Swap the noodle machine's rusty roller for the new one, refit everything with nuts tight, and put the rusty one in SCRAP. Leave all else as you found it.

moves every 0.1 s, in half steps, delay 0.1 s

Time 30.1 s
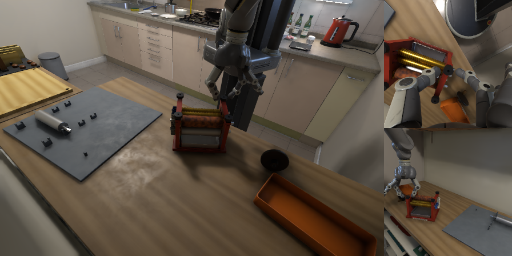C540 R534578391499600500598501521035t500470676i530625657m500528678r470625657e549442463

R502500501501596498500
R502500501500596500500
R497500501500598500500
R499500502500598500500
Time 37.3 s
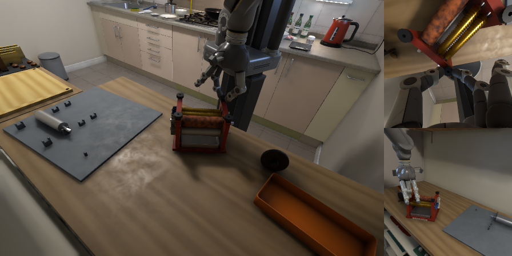C540 R534578391500600500429500571016t500480674i530611668m500520677r470628654e557443461

R497498501500402500500e497500501
R498498499500402500500
R500498500500402500500
R498498499500404500500
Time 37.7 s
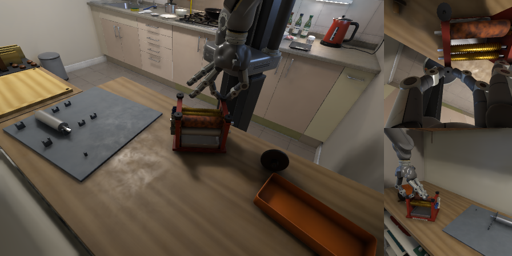C540 R534578391500600500400500502016t500479675i530611668m500519677r470628654e555443462

R498498499499402502500
R500498500499402502500
R498498499500402500500
R498498499500402500500
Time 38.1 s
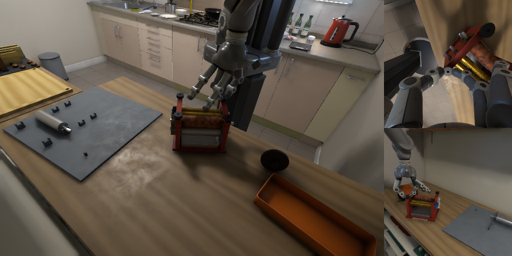C540 R534578391500600500426500432016t500479675i530611668m500519677r470628654e553442462

R498498499500402500500
R498498499500402500500
R498498499499404502500
R498498499499402502500
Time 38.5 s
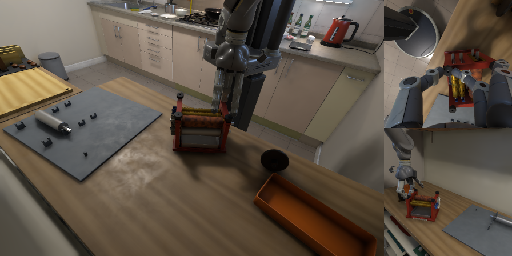C540 R534578391500600500494500400016t500479675i530611668m500519677r470628654e552442462

R498498499500402500500
R498498499500402500500
R498498499500402500500e502500501
R498498499500402500500
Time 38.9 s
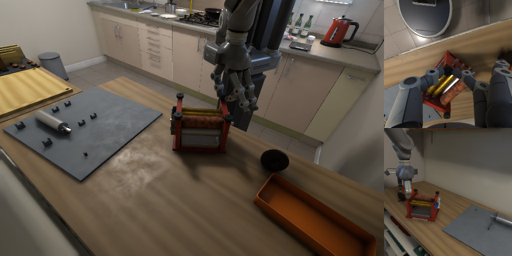C540 R534578391500600500565500424016t500479675i530611668m500519677r470628654e550442463

R500498500500402500500
R498498499500402500500
R498498499500402500500
R500498500500404500500
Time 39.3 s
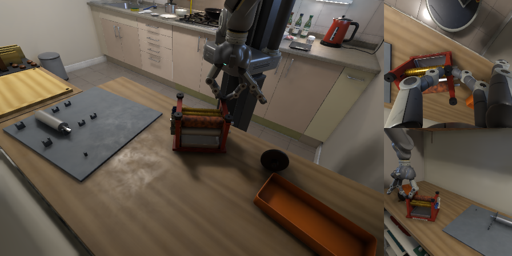C540 R534578391500600500599500490016t500480675i530611668m500519677r470628654e550442463

R500498500500404500500
R500498500500408500500
R500498500500418500500
R500498500500438500500
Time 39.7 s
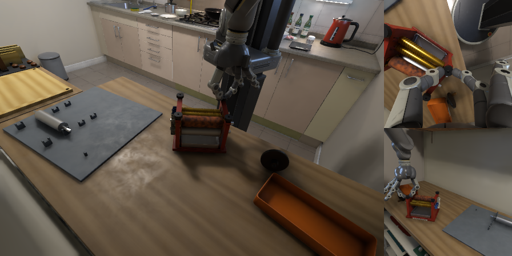C540 R534578391500600500580500560016t500480675i530611668m500519677r470628654e549442463

R500498500500460500500
R500498500500480500500
hold
hold
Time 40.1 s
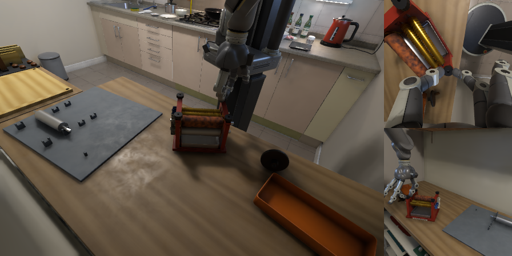C540 R534578391499600500555501583016t500480675i530611668m500519677r470628654e548442463

Rt500519492i500505496m500470486r500499501
Rt500507498i500502499m500489496
Rt500499500i500501500m500501500r500500499
Rt500498500m500502500r500500499
Rt500497500m500502500r500501499
